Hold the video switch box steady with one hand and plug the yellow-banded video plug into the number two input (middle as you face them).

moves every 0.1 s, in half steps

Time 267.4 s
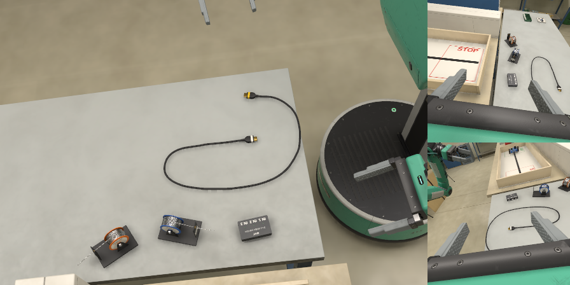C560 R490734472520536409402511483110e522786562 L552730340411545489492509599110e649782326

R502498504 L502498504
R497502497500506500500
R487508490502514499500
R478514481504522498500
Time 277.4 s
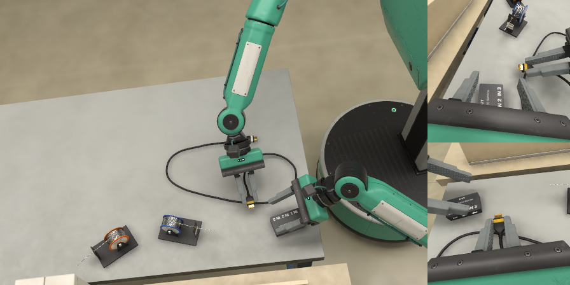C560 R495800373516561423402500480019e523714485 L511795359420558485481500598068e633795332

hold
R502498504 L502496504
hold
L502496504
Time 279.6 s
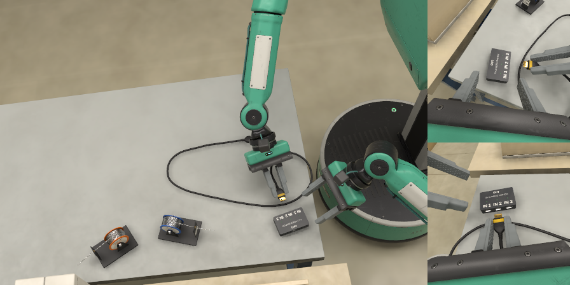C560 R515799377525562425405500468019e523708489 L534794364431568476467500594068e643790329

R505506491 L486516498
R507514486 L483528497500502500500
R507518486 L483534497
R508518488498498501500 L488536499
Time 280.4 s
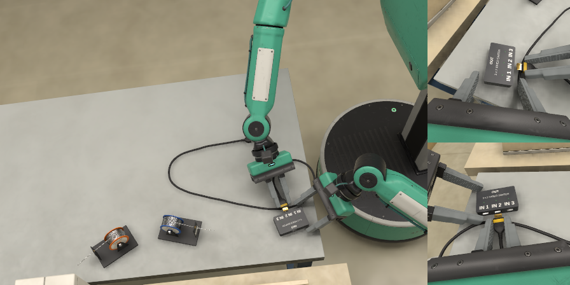C560 R517806373526561425406500467019e524714484 L529806363431568477468500595068e645795333

hold
hold
L501500502499500498460
L501500502499500498460
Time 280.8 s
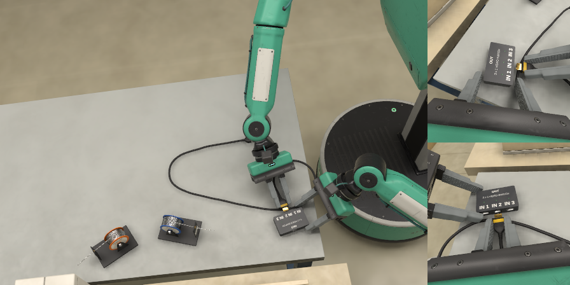C560 R517806373526561425406500467019e524714484 L529806363431568477468500595050e645796333

R501498502 L503500501499500498460
L503500501500500500490
L503500501500500500490
L503502501499500498490
hold
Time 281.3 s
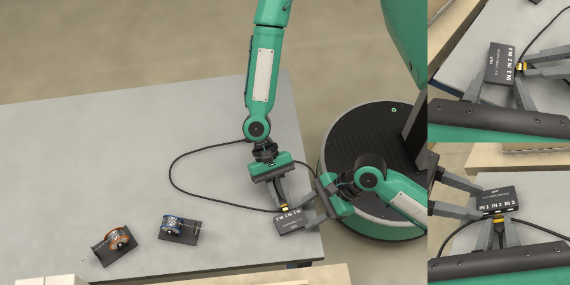C560 R516806373526561425406500467019e524714484 L529806363430568477468500595050e645796333

hold
R502498499
R504498498
R503498497
R503498497
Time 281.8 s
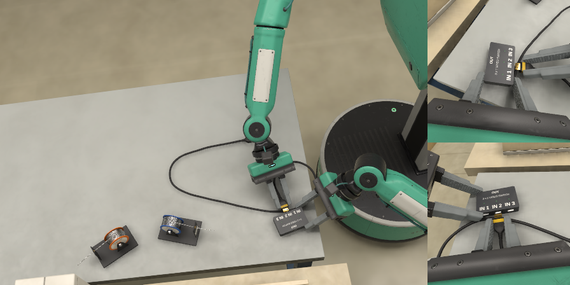C560 R517806372526561425406500467019e524715484 L529806363430568477468500595050e645796333

R503498497
R503498497 L501502502
R504498498 L501502502500502500500
R504498498
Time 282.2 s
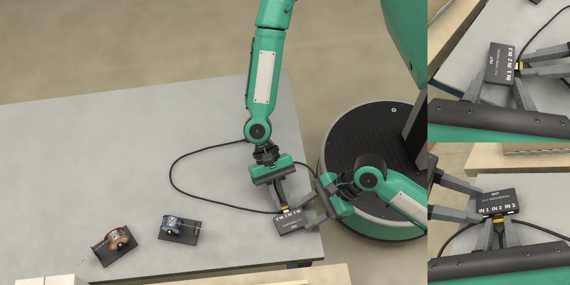C560 R517806371526561425406500467019e525715483 L529806363430568477468500595050e645795333

R505498496 L500502504499502498500
R504498494 L500502504499502498500
R503498497500500500500
hold
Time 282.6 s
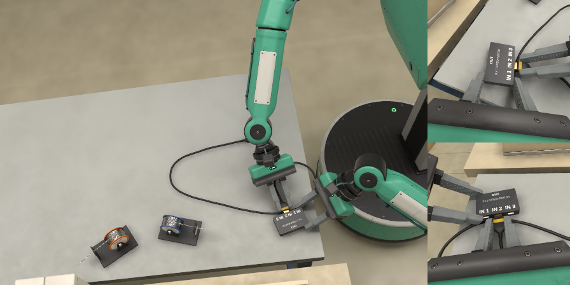C560 R517806371526562426406500467019e525715482 L529806363430568477468500595050e645795333

hold
R505498496 L499502507500504500500
R506498493
R507498490 L498502510500506500500
R508498488
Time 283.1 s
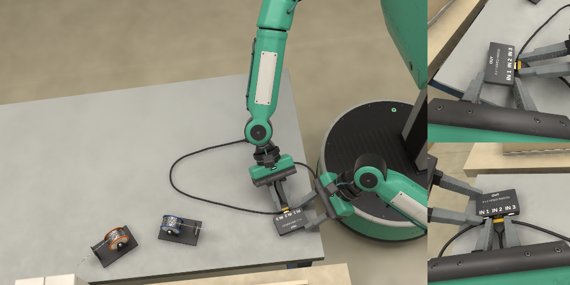C560 R517806370526562426406500467019e526715481 L529806363430568477469500595050e645795333

R508498488 L496502511502508499500
R510498487 L497502512
R511498484 L498502514502508499500
R512498484 L496502515
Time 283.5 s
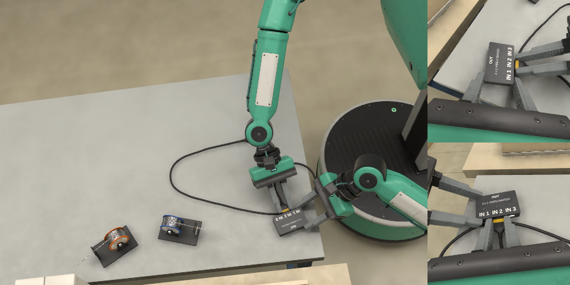C560 R517806369525562426405500467019e526715480 L529806363430568477470501595050e645795333

R511498484 L496502515502510499500
R512498484 L495502518
hold
L497502517503508501500
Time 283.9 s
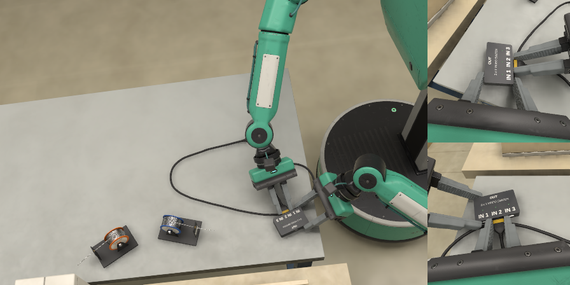C560 R517806368525563426406499467019e527715479 L529806363430568478470501596051e645795332

hold
hold
R510498493 L499504513503506501500
R508498499 L500504511503502501500
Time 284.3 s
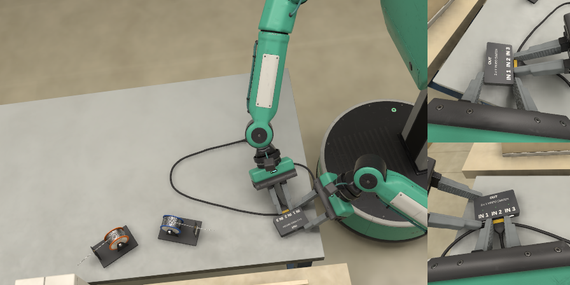C560 R517806368525562426406499467019e527715479 L529806363430568478470501595051e645795332

R507498501 L502502505502498499500
R504498505 L503502503502498499500
R503498507e492510508 L504502500502498499500
R503498507 L504502500499498498500
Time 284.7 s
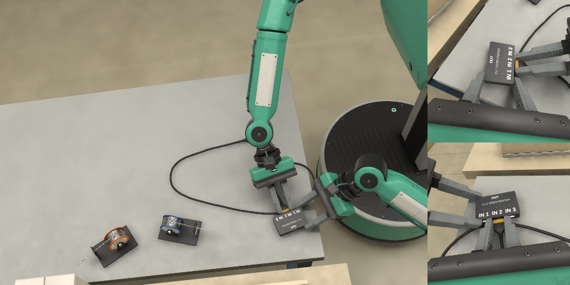C560 R517806369525561425405500468019e526716481 L529806363430568477468499595050e645796333

L504502498499498498500
R501498506
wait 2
R502498504 L502502499499500498500
R503498501500500500515 L501502502499500498514
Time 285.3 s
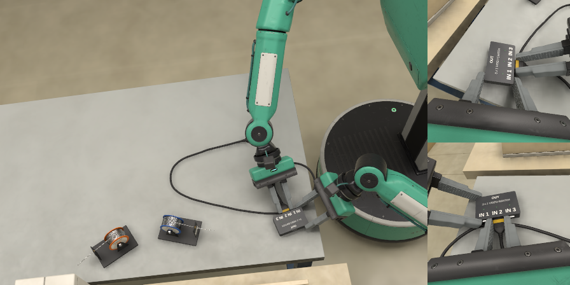C560 R517806369526561425405500467019e525716481 L529806363430568477468499595050e645796333

R503498501500500500509 L501502502499500498512
hold
hold
R500496504
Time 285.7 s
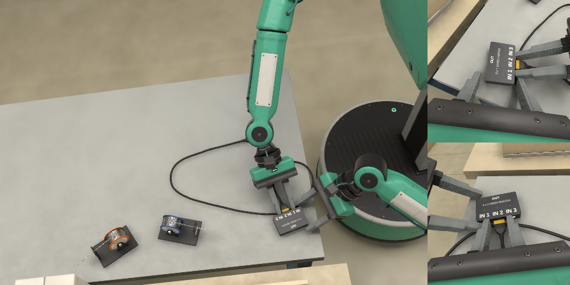C560 R518806369526561425405500467028e525716481 L529806363430568477468499595062e645796333

R498480510 L503488503
R497462517 L506472504
R491444530 L511454506
R487434541 L518442507
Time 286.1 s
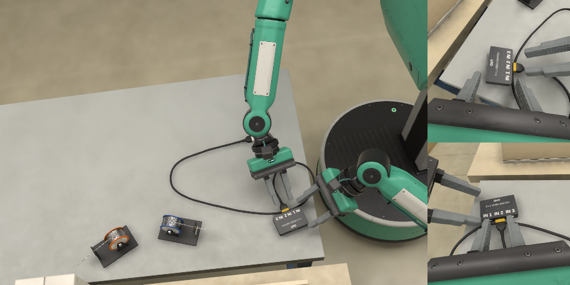C560 R516797373525561425405500468028e525709485 L531799363431568477468500595062e644794332

R485432550 L524440509e491470480
R486438552500498500540 L525444511500500500540
R486452543500498500540 L522456510500500500540
R490470531500500500540 L518470505497500499534
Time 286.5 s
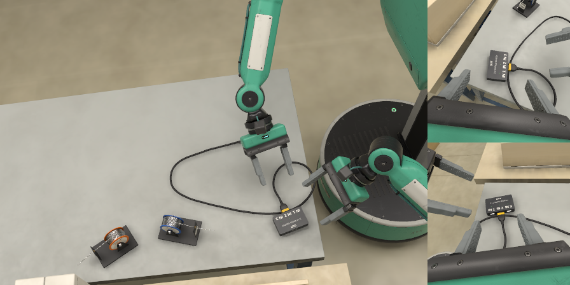C560 R513786383526561425406499467075e525697494 L536789365431568477468500595108e642788328

R495484518500500500540 L510484502
R501494508500500500528 L503494503500500500500
hold
hold
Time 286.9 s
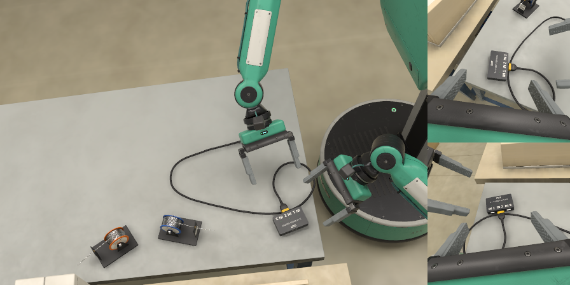C560 R512785384525561425405500467110e525695496 L536788365431568477468500595110e642788327

R501498502
hold
hold
hold
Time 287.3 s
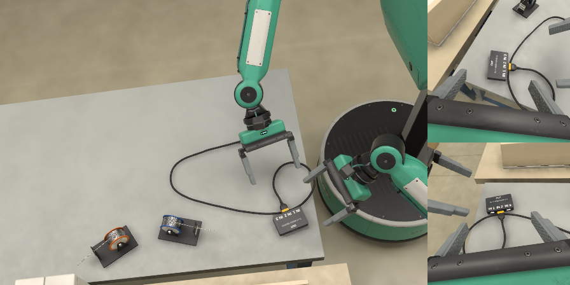C560 R512785384525561425405500467110e525695496 L536788365431568477468500595110e642788327

hold
hold
hold
hold
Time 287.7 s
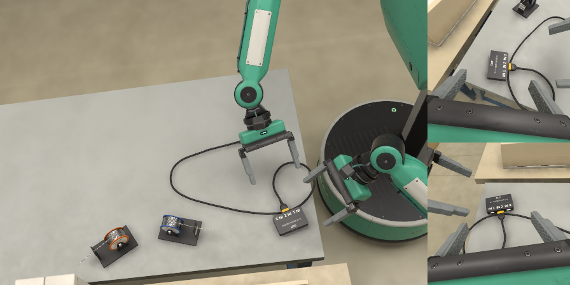C560 R512785384525561425405500467110e525695496 L536788365431568477468500595110e642788327

done
